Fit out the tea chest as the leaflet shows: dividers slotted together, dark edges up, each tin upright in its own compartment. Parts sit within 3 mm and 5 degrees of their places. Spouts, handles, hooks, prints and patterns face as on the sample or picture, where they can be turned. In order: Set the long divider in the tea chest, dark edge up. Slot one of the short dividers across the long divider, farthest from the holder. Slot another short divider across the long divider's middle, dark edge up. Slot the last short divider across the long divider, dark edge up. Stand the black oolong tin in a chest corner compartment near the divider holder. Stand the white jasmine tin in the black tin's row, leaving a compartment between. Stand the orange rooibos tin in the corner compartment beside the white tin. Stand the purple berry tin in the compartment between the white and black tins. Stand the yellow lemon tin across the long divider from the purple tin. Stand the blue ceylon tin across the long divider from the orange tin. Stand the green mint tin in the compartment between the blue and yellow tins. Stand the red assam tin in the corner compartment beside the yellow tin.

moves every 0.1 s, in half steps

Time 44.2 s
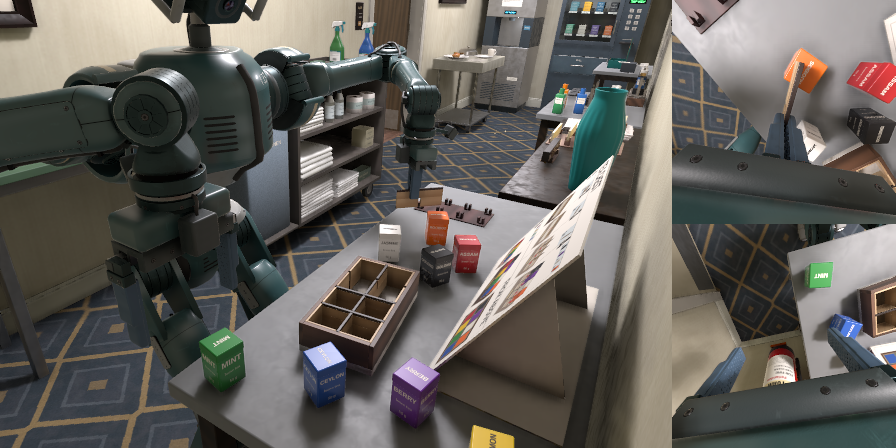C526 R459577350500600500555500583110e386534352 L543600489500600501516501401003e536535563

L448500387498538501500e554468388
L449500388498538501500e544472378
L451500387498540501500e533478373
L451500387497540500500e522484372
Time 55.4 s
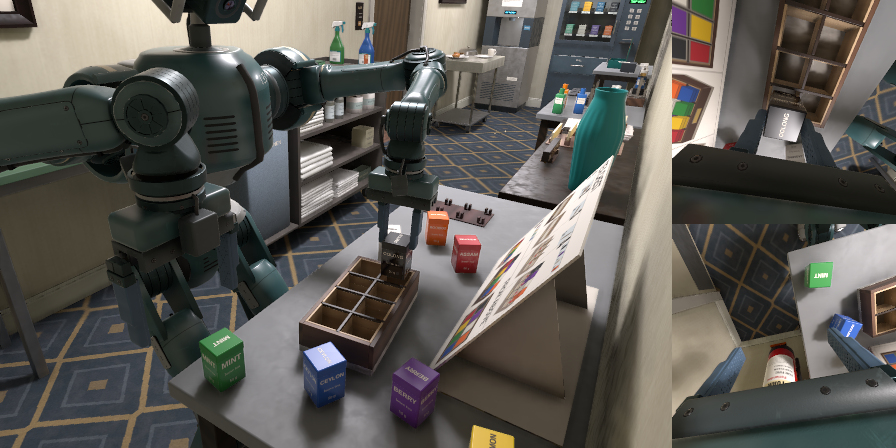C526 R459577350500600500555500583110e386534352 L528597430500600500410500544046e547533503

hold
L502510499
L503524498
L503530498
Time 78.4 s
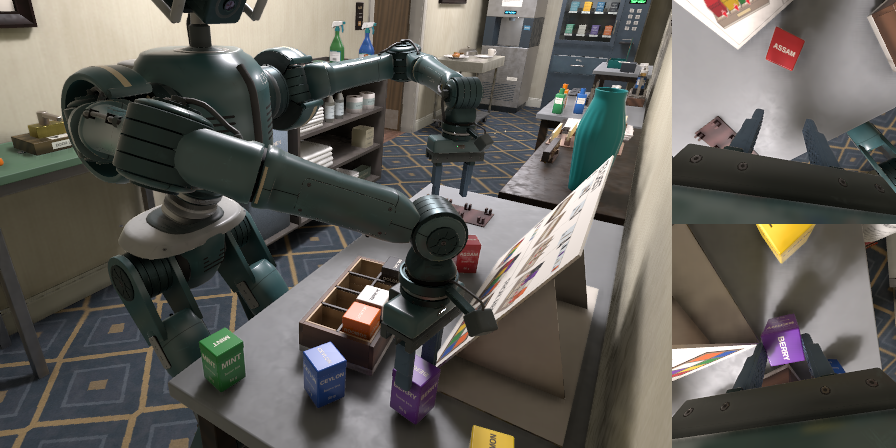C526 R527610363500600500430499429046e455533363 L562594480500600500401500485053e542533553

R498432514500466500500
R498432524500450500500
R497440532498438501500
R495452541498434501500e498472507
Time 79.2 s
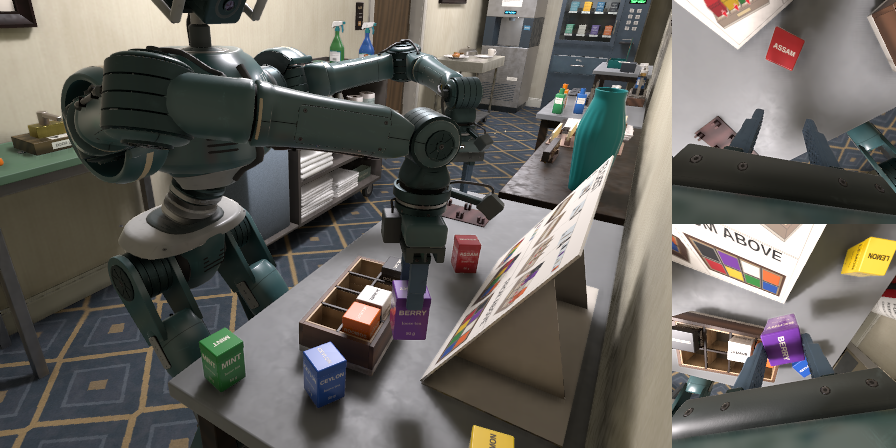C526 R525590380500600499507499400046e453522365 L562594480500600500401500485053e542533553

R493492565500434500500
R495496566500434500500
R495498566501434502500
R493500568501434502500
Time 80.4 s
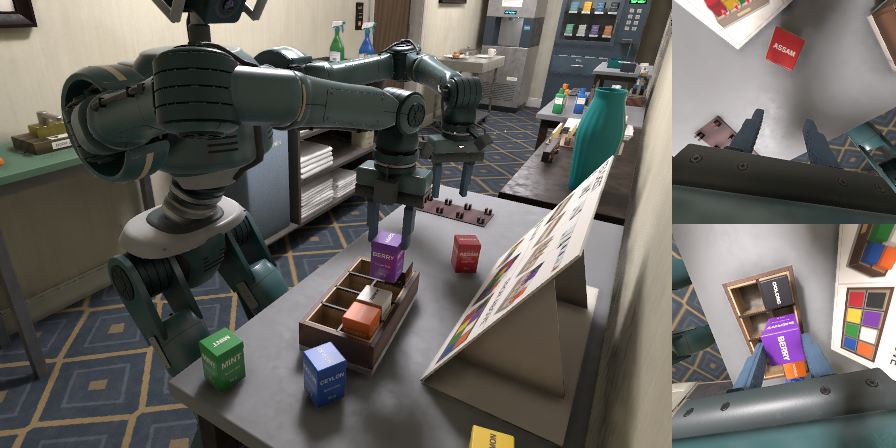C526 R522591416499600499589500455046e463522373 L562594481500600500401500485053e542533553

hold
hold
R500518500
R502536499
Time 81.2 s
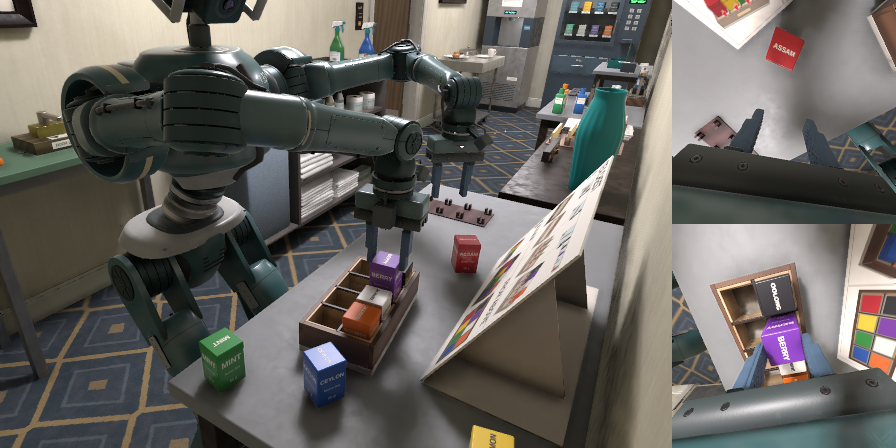C526 R522602416499600499590500456046e465528373 L562594480500600500401500485053e542533553

R500532500
R500530500
R500526500
R500520500
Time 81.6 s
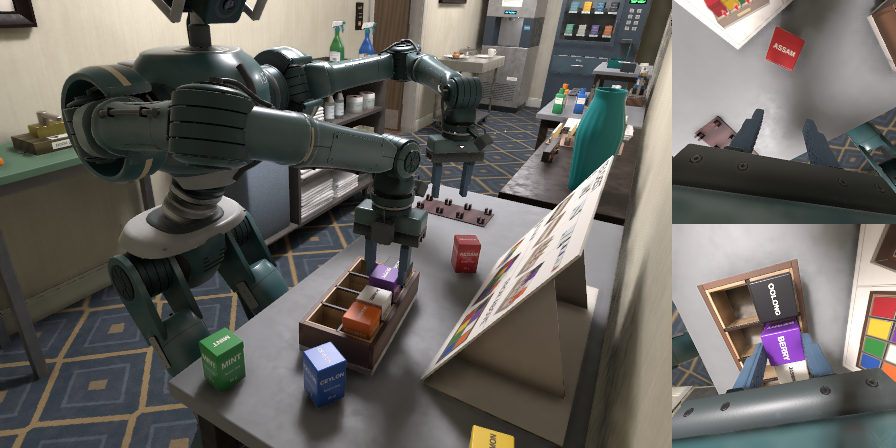C526 R522608416499600499590500456046e466531373 L562594481500600500401500485053e542533553

R500514500
R500510500
R500506500
hold
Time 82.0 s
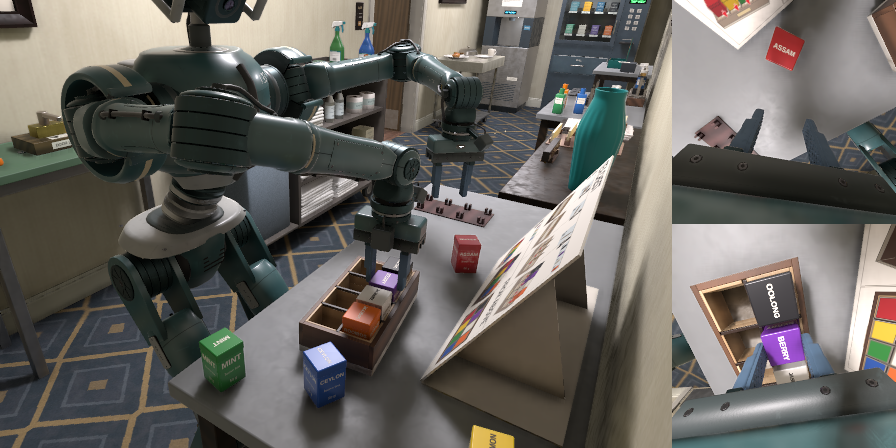C526 R522610416499600499590500456046e466532373 L562594481500600500401500485053e542533553

hold
R500502500499500498510
R500502500499500498507
R500502500
hold
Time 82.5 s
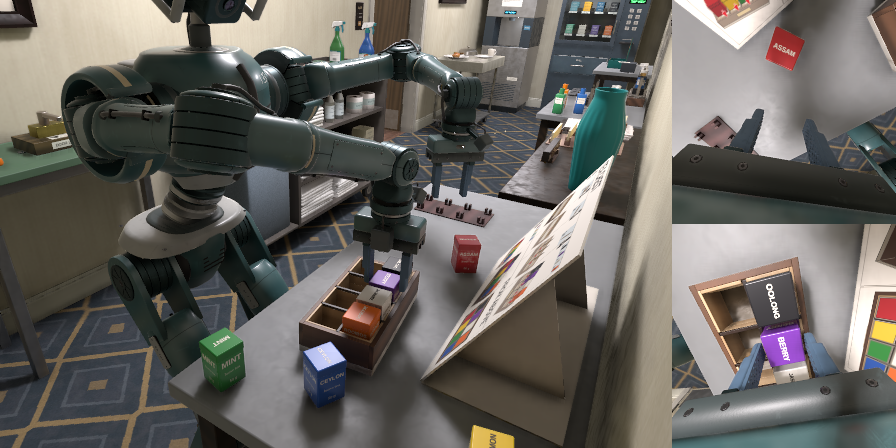C526 R522611416500600499590499456053e466532373 L562594481500600500401500485053e542533553

R500492500
R500478500
R500468487502504499500
R502468466503510500500
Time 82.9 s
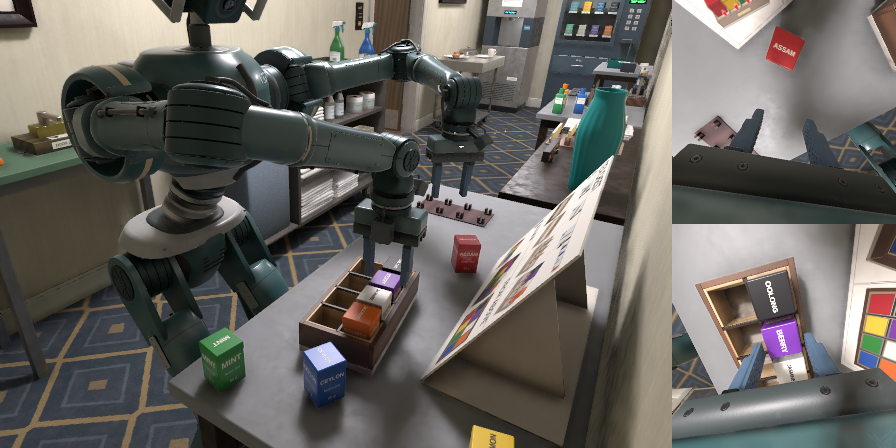C526 R522606414500600500589499454053e465531372 L562594481500600500401500485053e542533553

R504474442504524499500
R506484424505542496500
R507492412508554494511e457492465
R509496411507558492500e459496468
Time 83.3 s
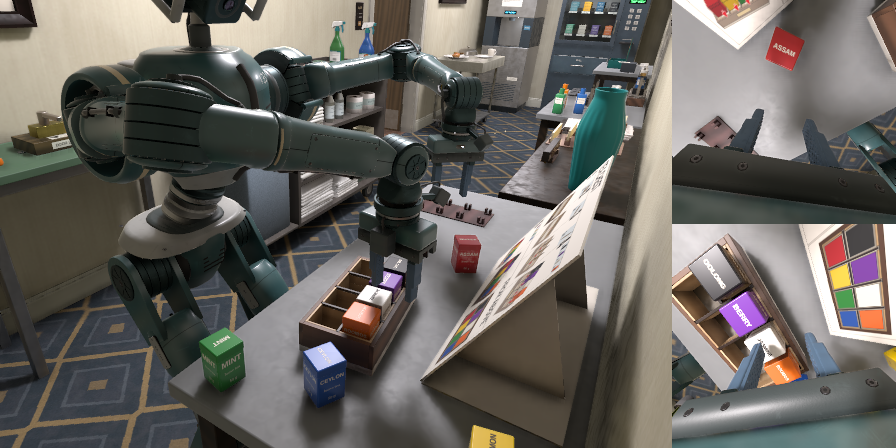C526 R523603397504600504569500428059e457529366 L562594480500600500401500485053e542533553

R508496414507558492500
R508498417506558491500
R510498416504558492500
R510496413503558490500
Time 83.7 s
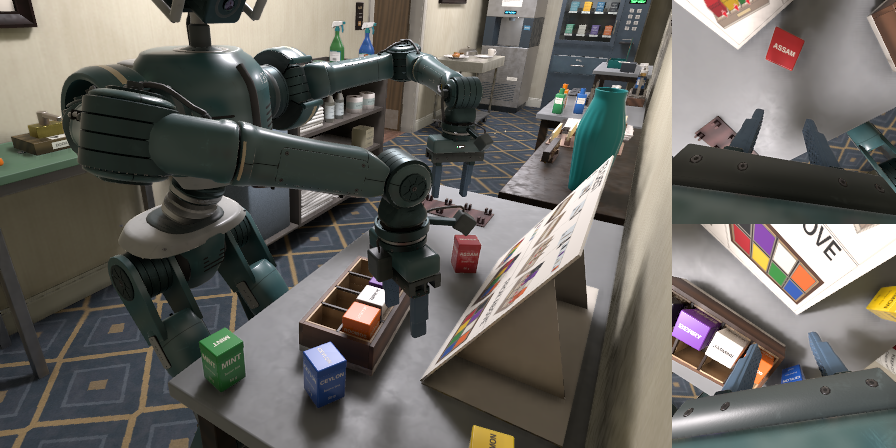C526 R525602379512599504532500405064e449530360 L562594481500600500401500485053e542533553

R509496411503558490500
R507496412500558490500
R512496412500558490500
R516496411500558490500
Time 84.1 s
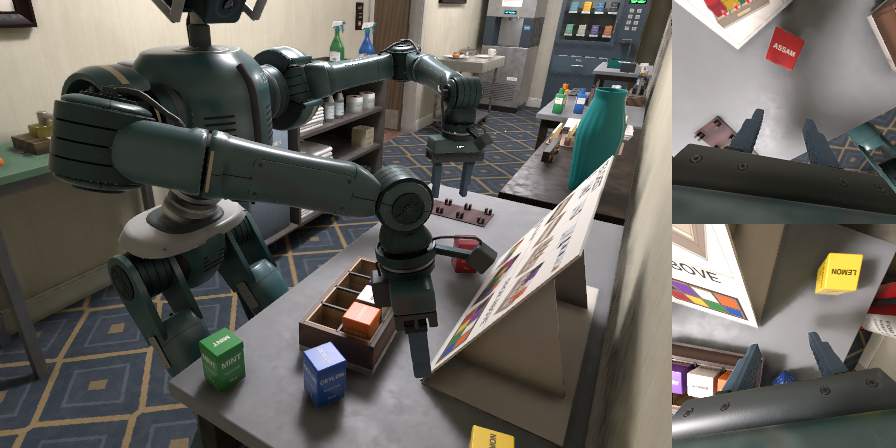C526 R527602360520598498489500401064e444531357 L562594481500600500401500485053e542533553

R528498407498548491500
R546498401498534494500
R560500413498518497500 L500500500
R567504435
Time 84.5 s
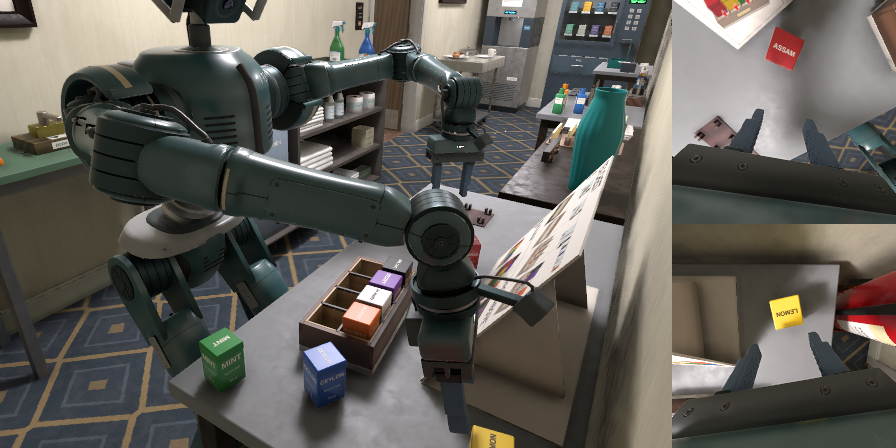C526 R537601340522597492466500406064e451535360 L562594480500600500401500485053e542533553

R557510463
R538516481
R521514492
R508508497
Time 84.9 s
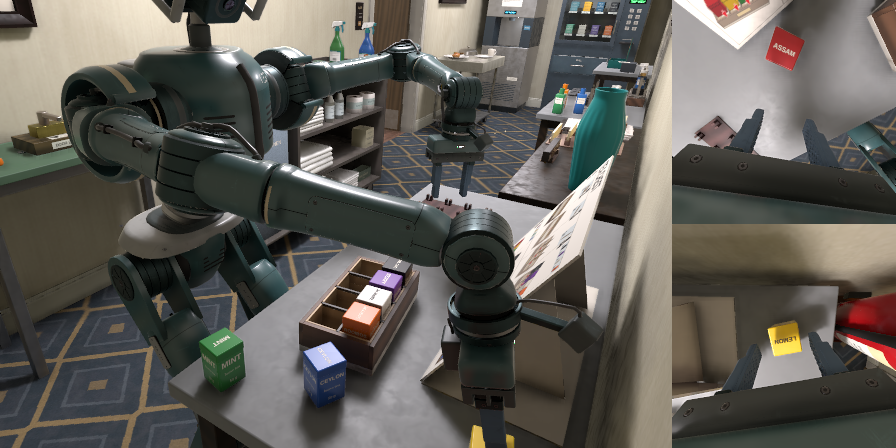C526 R544604336522597492467499406064e463542368 L562594480500600500401500485053e542533553

hold
R500500500
hold
R500508500500502500500
R500522500
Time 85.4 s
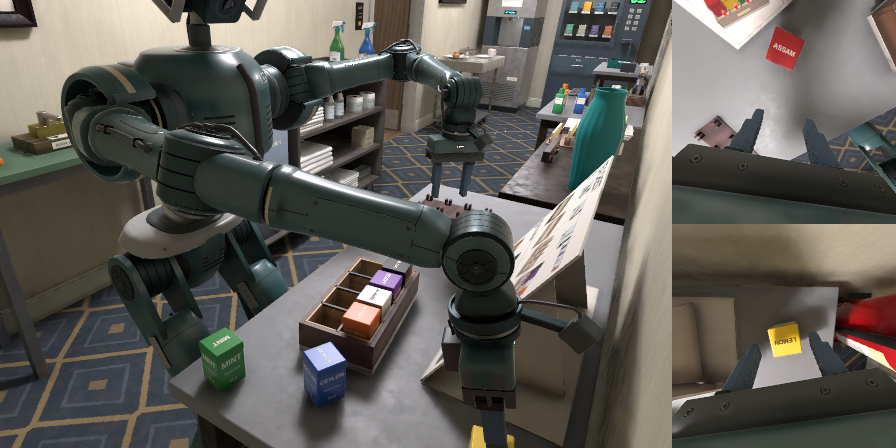C526 R544605336522597491467499406064e463542368 L562594481500600500401500485053e542533553

R500534500500502500500
R500534500500502500500
R500530500
R500522500
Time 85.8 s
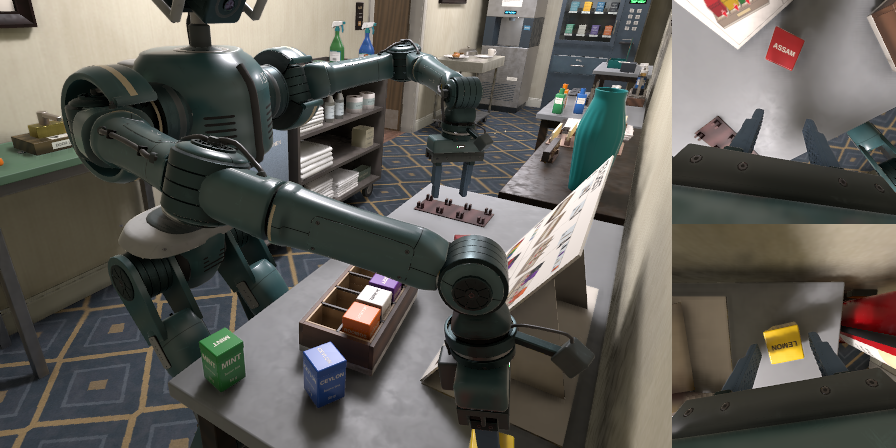C526 R544612336522597491465499406064e464546369 L562594481500600500401500485053e542533553

R500514500500500500478
R500508500
hold
hold
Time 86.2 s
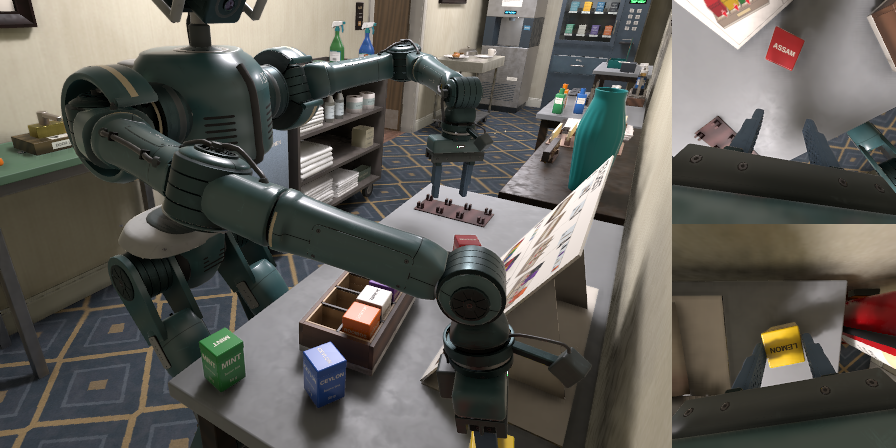C526 R544614336522597491465499406046e464547369 L562594481500600500401500485053e542533553

hold
hold
R500490500500500500495
R500476500
R498454504500494500500
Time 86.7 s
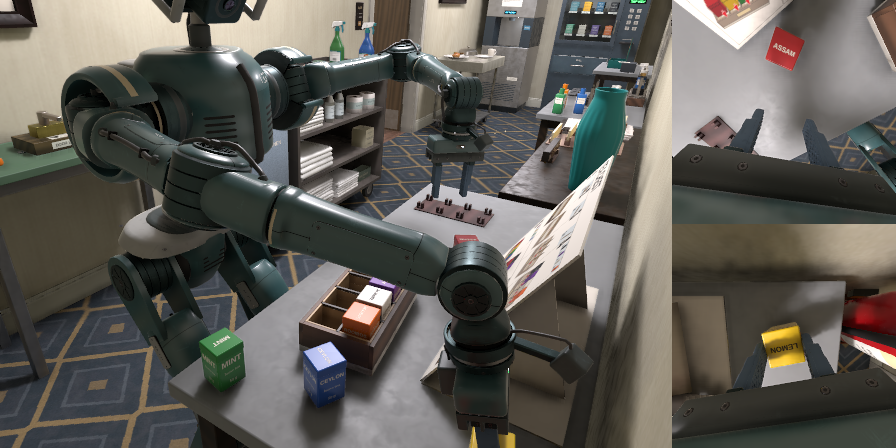C526 R544612336522597491465499406046e464546369 L562594480500600500401500485053e542533553

R494432512500482500500
R486422521500464500500
R478428534500448500500e461452471
R474444542500438500500e458460474
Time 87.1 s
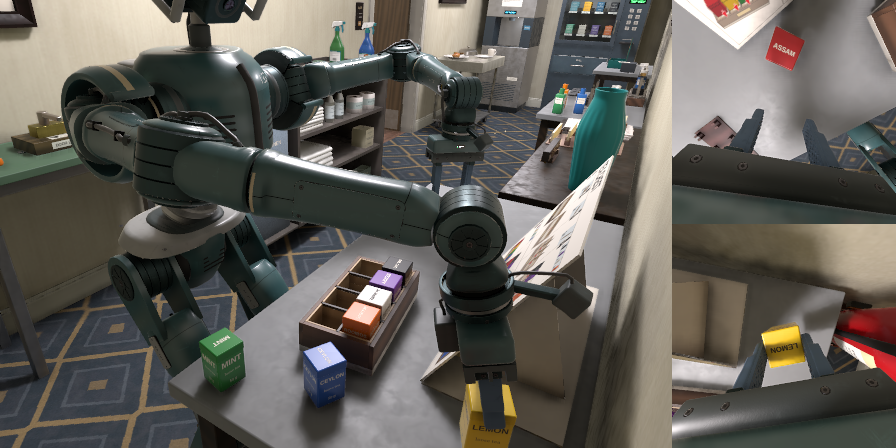C526 R541597340523597497490499401046e457537364 L562594480500600500401500485053e542533553

R470456550500434500500
R468468554500434500500
R465476556500434500500
R463482557500434500500
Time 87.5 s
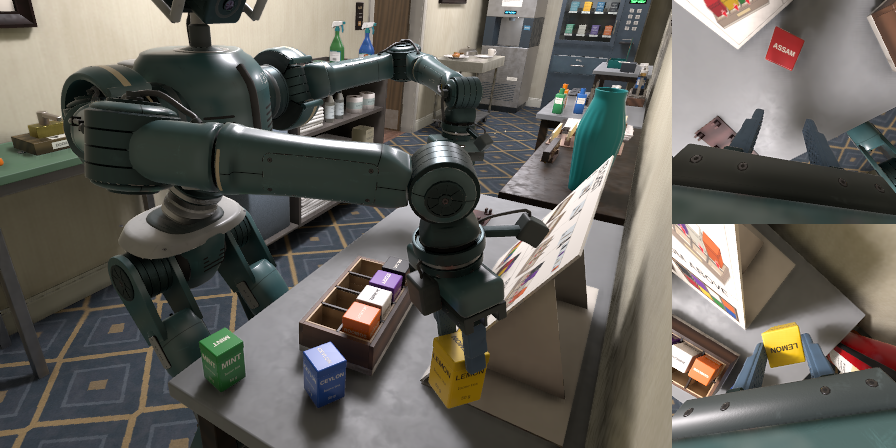C526 R534590352522597508539499408046e449532359 L562594481500600500401500485053e542533553

R461488559501436502500
R461492559501436502500
R460496560500434500500
R460498560500434500500
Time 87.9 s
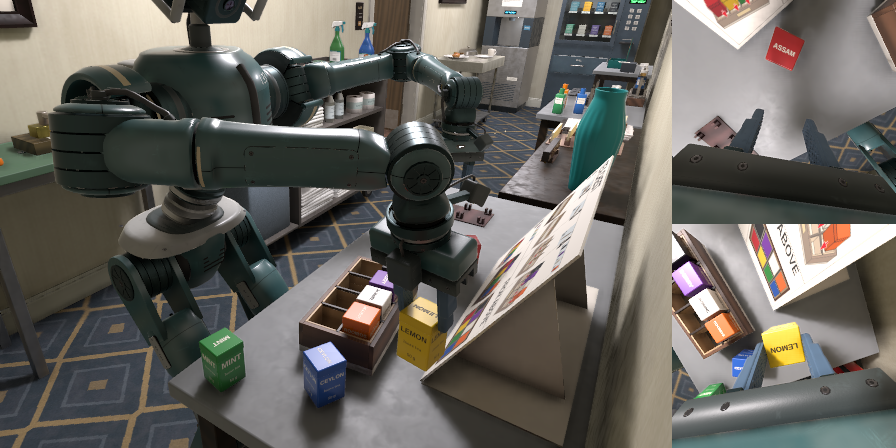C526 R526588365515597518578499437046e443532356 L562594481500600500401500485053e542533553

R461500559500434500500e489498496
R461500559501434502500e493498498
R461500559501434502500e497498500
R463500560500436500500 Le498492501
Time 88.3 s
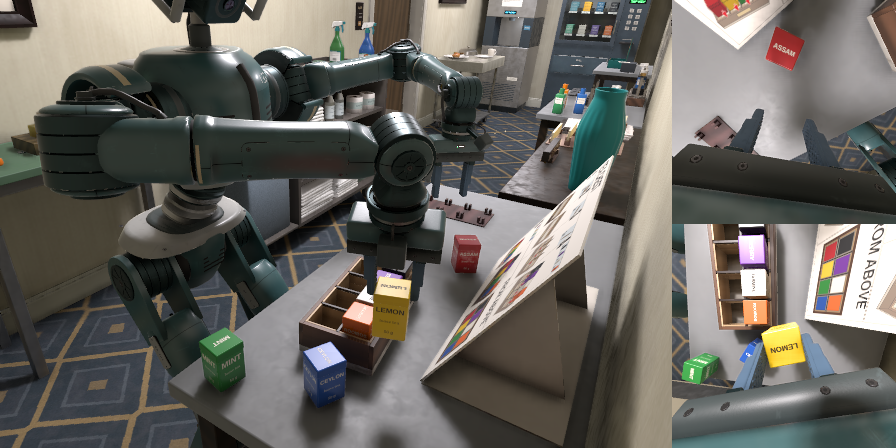C526 R518588378504597524598500482046e441532355 L562594480500600500401500485053e542533553

R465500561498436501500
R468500561498434501500
R471500561501434502500
R474500562501436502500
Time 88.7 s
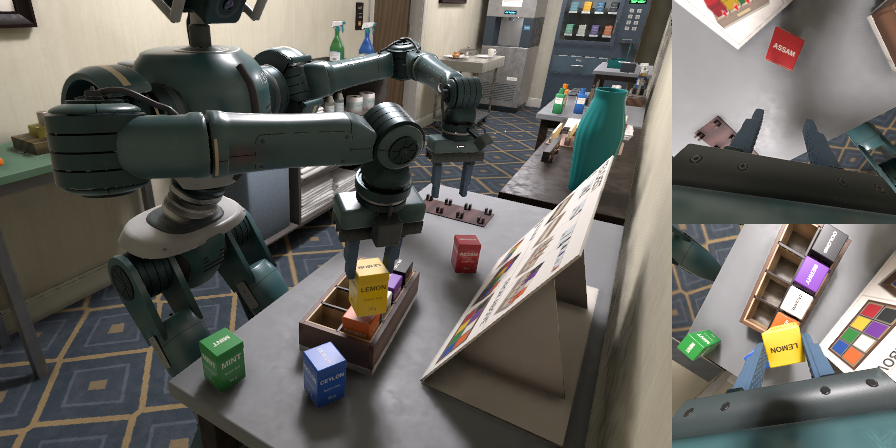C526 R511588391492597522595500531046e444532356 L562594481500600500401500485053e542532553

R477500562500436500500
R484498562500434500500
R491500564500434500500
R500502570500440500500e551494535
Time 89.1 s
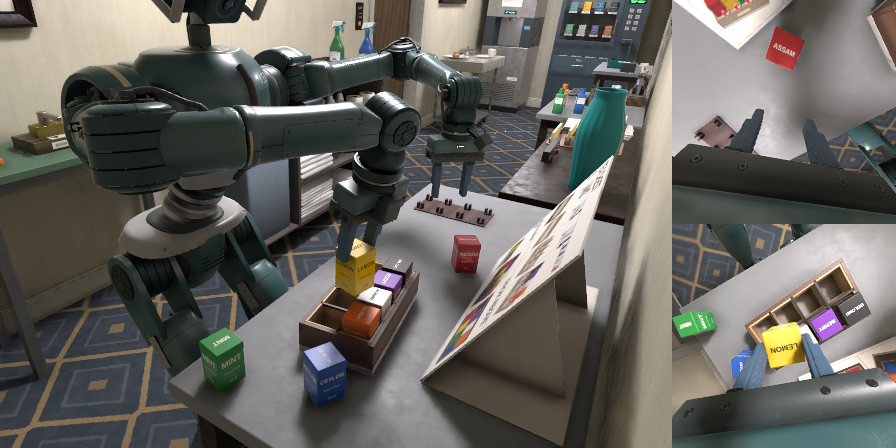C526 R507588405483597516569500572046e451532361 L562594480500600500401500485053e542532553

R506502575500448500500e557492543
R511504572500462500500
R511508559500480500500
R507512540
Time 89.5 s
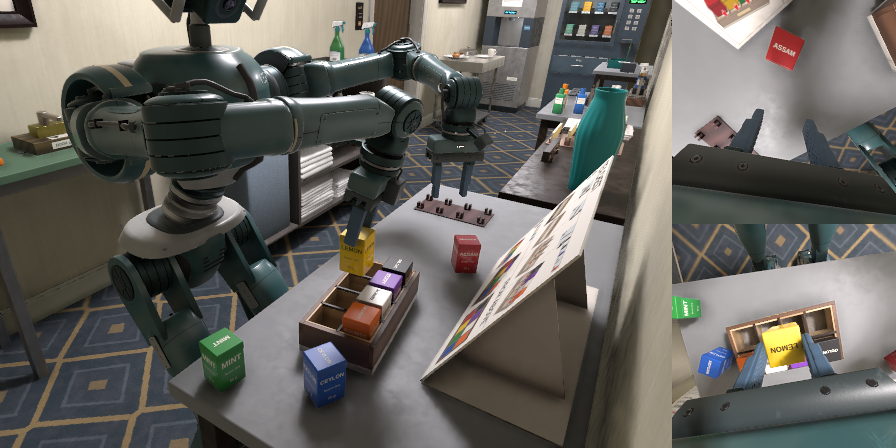C526 R509589419478597510545501589046e462532369 L562594481500600500401500485053e542532553

R504512522500498500500
R503510510
hold
hold
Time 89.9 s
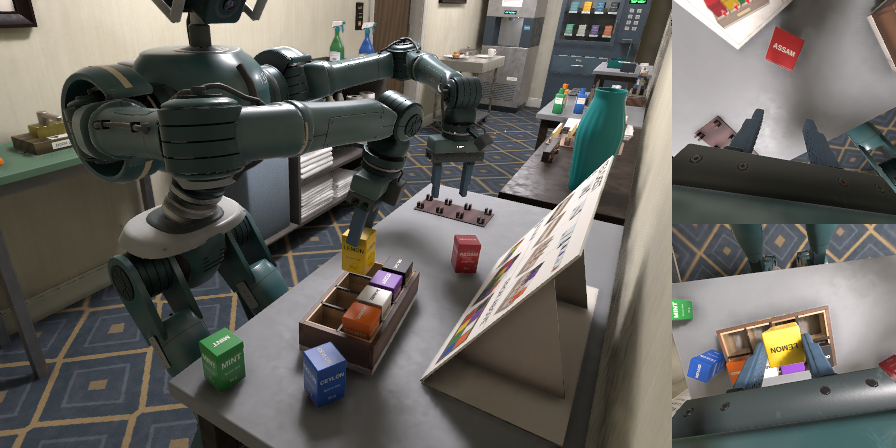C526 R510591423478597510544501590046e464533371 L562594481500600500401500485053e542532553

hold
R499518498
R499536498
R500544500501500502500
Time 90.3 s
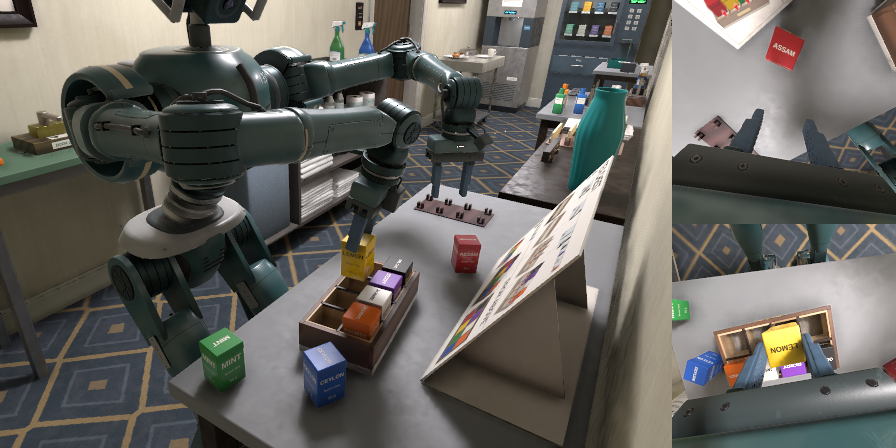C526 R510595422478597510544501590046e464535370 L562594481500600500401500485053e542532553

R502540499
R502536499
R502532499
R500532500
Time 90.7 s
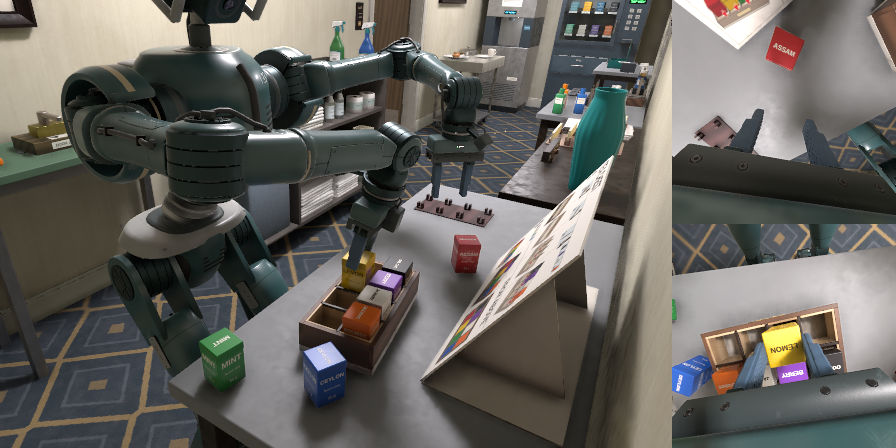C526 R510603422478597510544501590046e465540370 L562594481500600500401500485053e542532553

R498530501
R500526500
R500520500
R500514500
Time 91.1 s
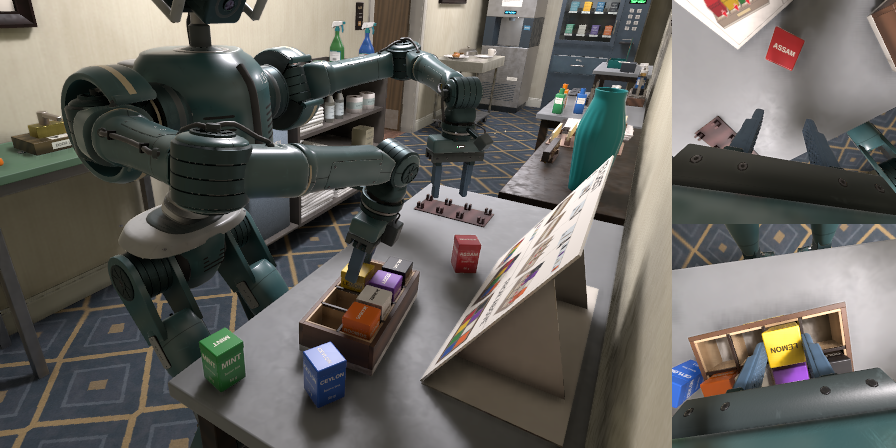C526 R510609422477597510544501590046e465543371 L562594481500600500401500485053e542532553

R500510500
R500506500
hold
hold
R500500500
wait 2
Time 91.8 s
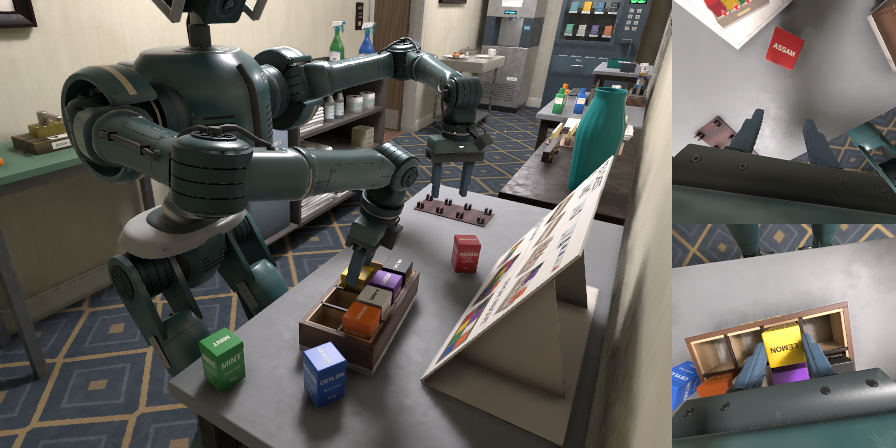C526 R510610422477597510544501590046e465543371 L562594481500600500401500485053e542532553

hold
R500500500500500500510
R500500500500500500507
hold
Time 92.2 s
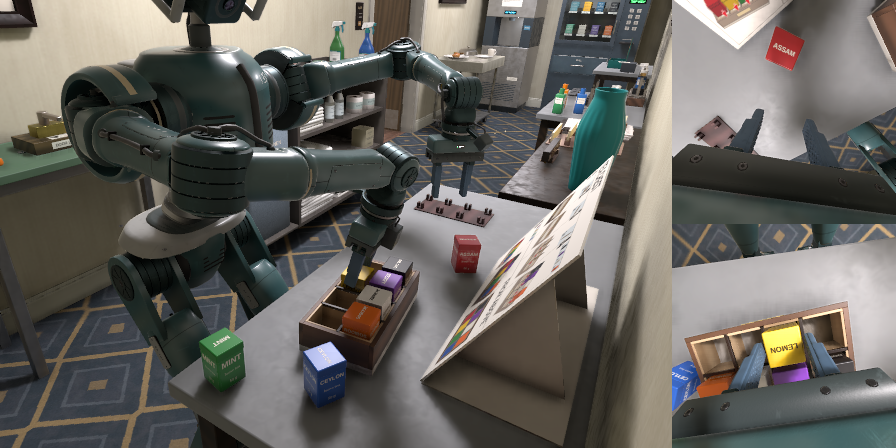C526 R510610422477597510544501590053e465543371 L562594481500600500401500485053e542532553

hold
R500496500
R500484500
R499474496500504500500
R495470484499510498500
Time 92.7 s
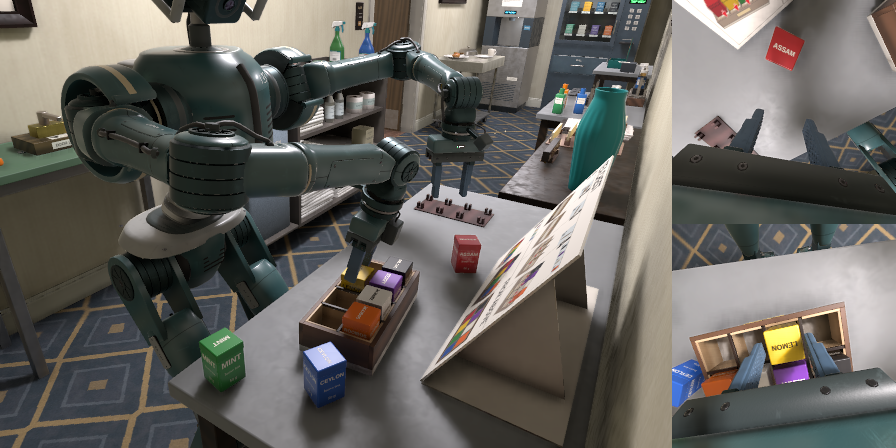C526 R510607422478597510545501589053e465542370 L562594481500600500401500485053e542532553

R493474470499520498500
R490484463499536496500
R490492460498550494511
R490496460496558495500
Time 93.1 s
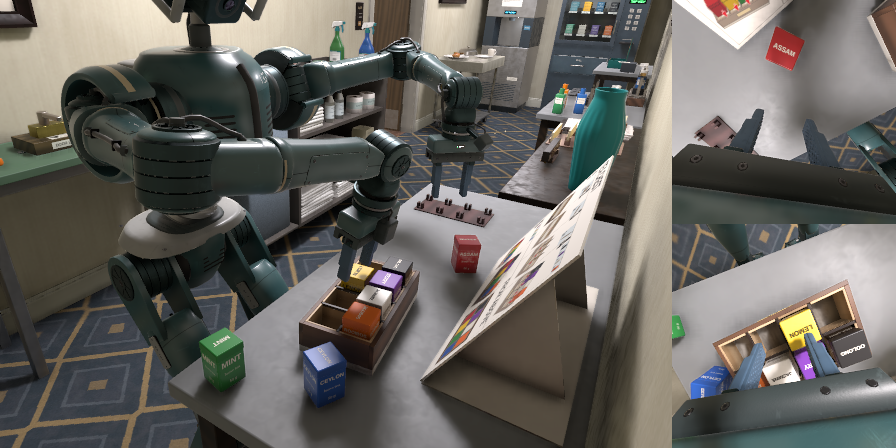C526 R508603415484598514566500575054e457540363 L562594480500600500401500485053e542532553

R491496462495560496500
R493496460495558496500
R493498460495558496500e462486479
R491498462494558499500
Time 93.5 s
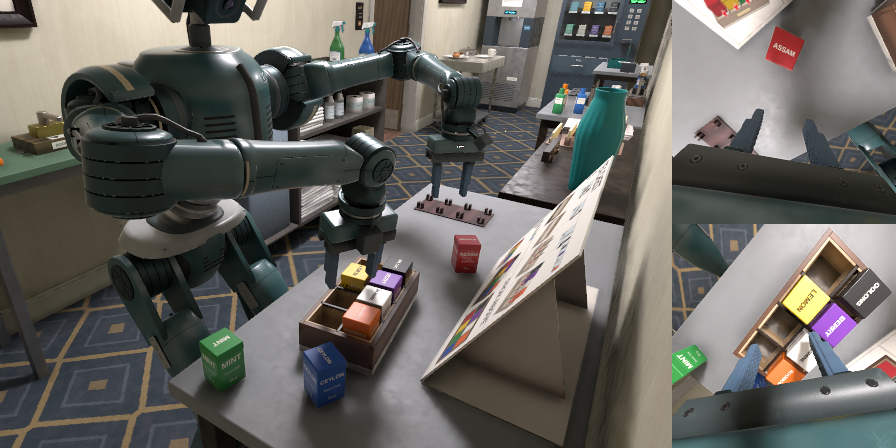C526 R506603406494599515592500539064e448538358 L562594481500600500401500485053e542532553

R491498462494558499500
R490498460493558500500
R491498457493560500500
R489498458493560500500
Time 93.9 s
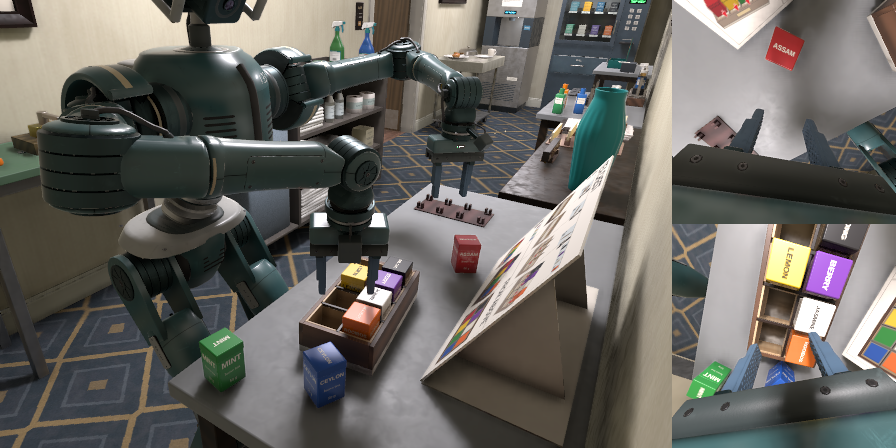C526 R504602397500599511600500496064e440536354 L562594481500600500401500485053e542532553

R489500458493558500500
R490500460493558500500
R490500460494558502500e478488494
R489500458494560505500e482486496
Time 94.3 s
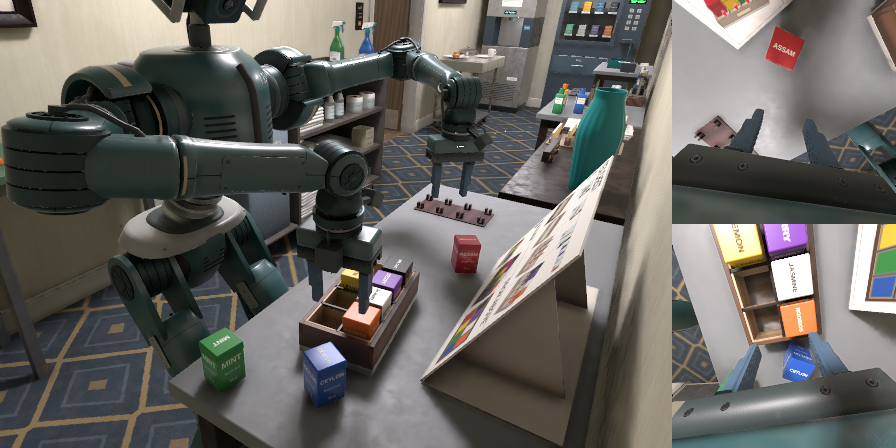C526 R501602389503600505589500454064e434534352 L562594481500600500401500485053e542532553

R489500458494558505500
R487500460495556504500
R486500458496554505500
R485504454496544505500
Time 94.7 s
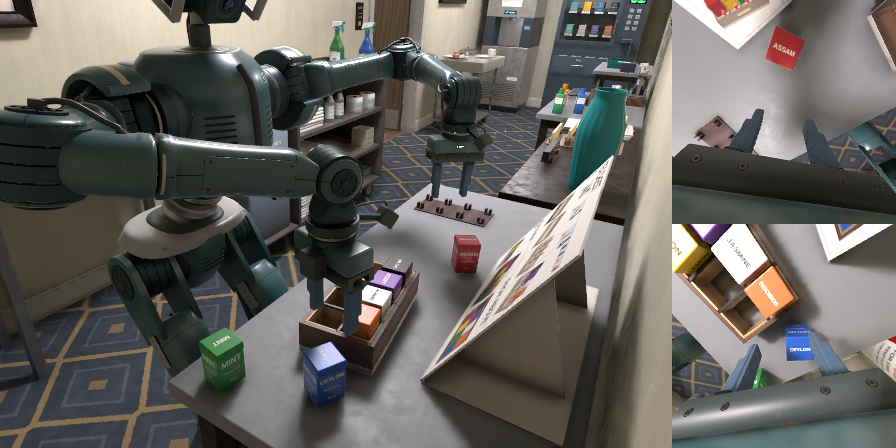C526 R499602380501600501562500421064e430533351 L562594481500600500401500485053e542532553

R485506454498530504500
R489510461498516501500
R492512476
hold
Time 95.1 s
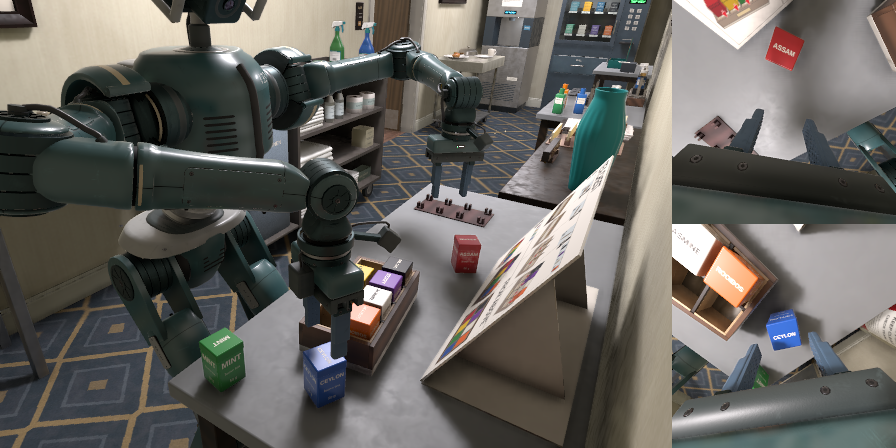C526 R496604372500600499549500413064e427534350 L562594480500600500401500485053e542532553

hold
R500500500
hold
R500506500
R501518502
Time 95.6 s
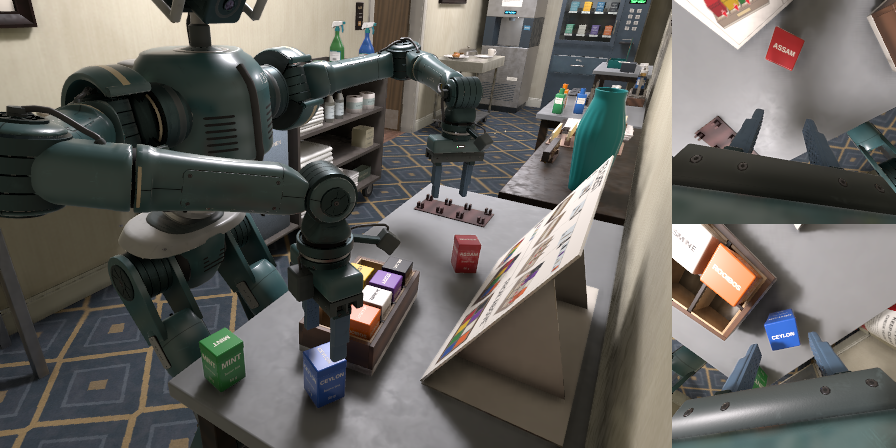C526 R496605371500600499550499413064e427535350 L562594481500600500401500485053e542532553

R501530502
R503534500500502500500
R502530499
R500524500
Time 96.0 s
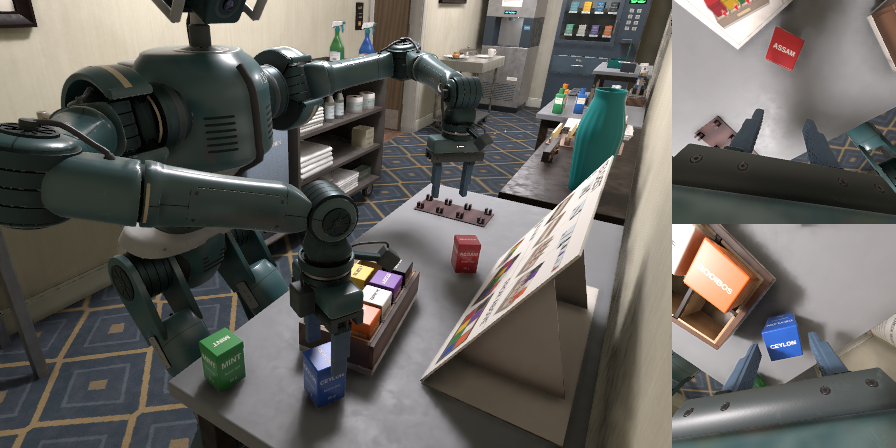C526 R496611371499600499549500413064e428537350 L562594481500600500401500485053e542532553

R498516501500500500478
R500508500
hold
R500500500
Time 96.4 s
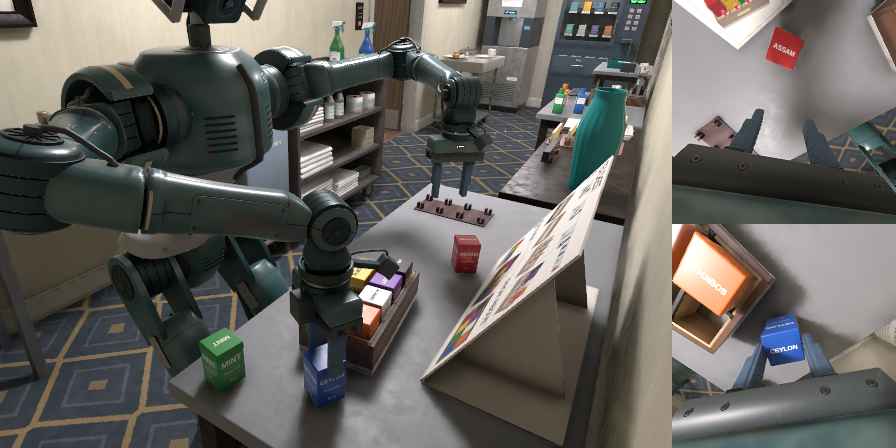C526 R496614371499600499549500413046e428538350 L562594481500600500401500485053e542532553

Re504492502
hold
R500494500500500500495
R500480500
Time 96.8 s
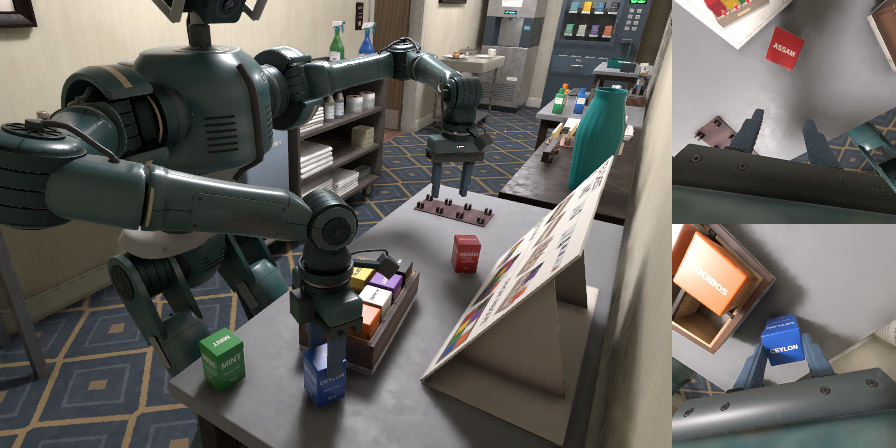C526 R496613372499600499549500413046e428537350 L562594481500600500401500485053e542532553

R501460502500508500500
R501440504500526500500
R500428510500544500500
R500422520500558500500
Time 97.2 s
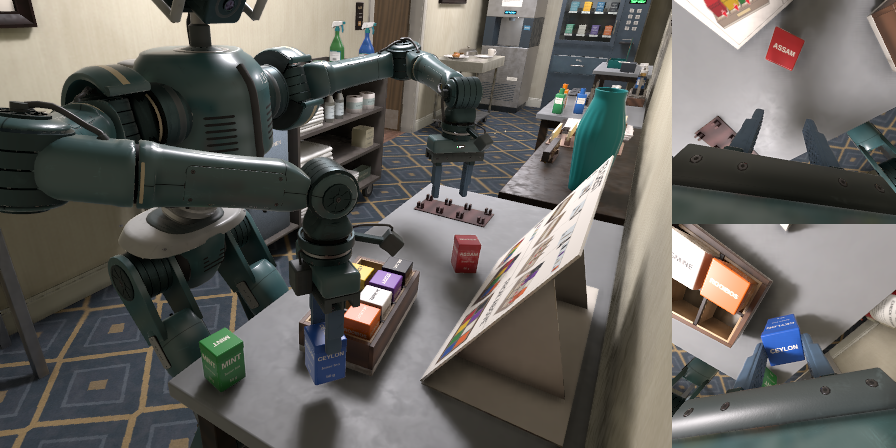C526 R496602373499600499532499405046e427533350 L562594481500600500401500485053e542532553

R499428533500564500500
R501442552500566500500
R503460565500568500500e524466515
R504480569500564500500e529470516
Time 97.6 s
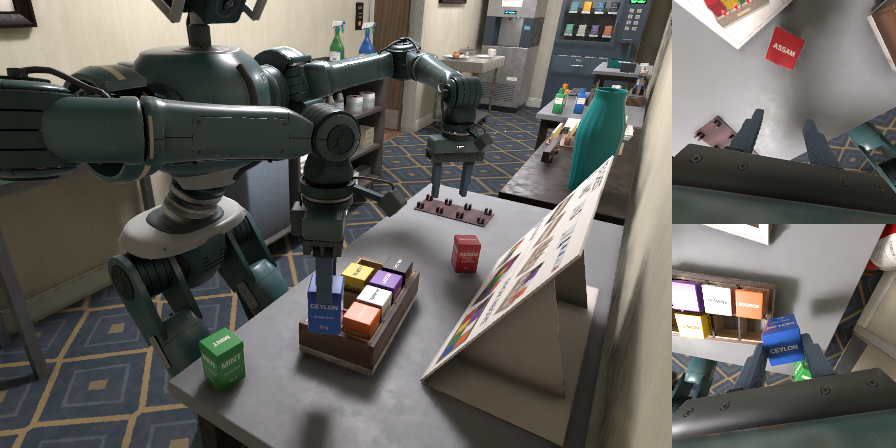C526 R497589383500600499484499401046e430526353 L562594481500600500401500485053e542532553

R503496568502554499500e532480516
R503504560502536499500
R501510549501518502500
R501512532
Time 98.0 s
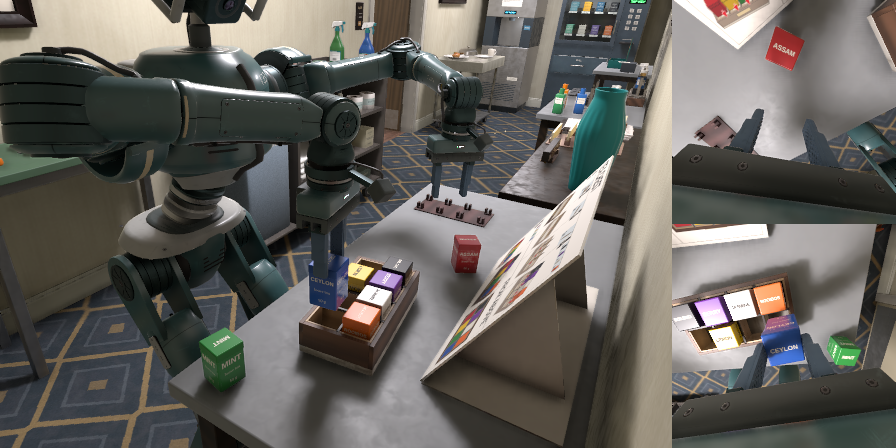C526 R498589396500600499457499410046e436522356 L562594481500600500401500485053e542532553

R501512514500502500500
R501506504
hold
hold
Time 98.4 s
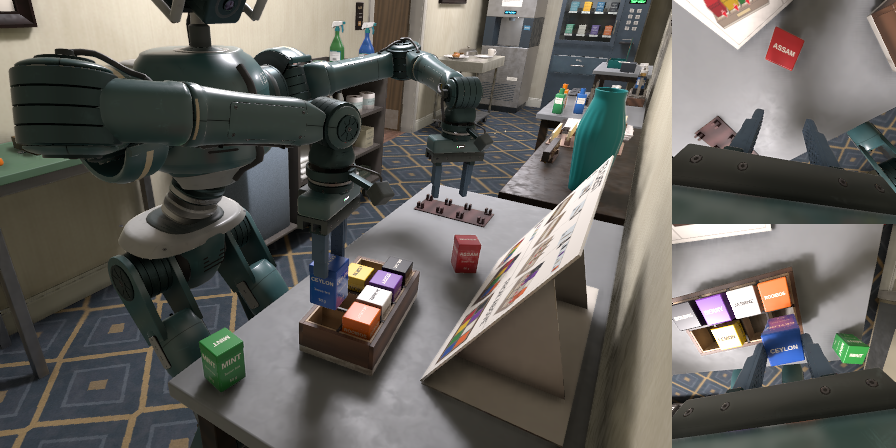C526 R498591398499600499456499410046e438523356 L562594480500600500401500485053e542532553

R500518500
R500536500
R501544502
R501542502
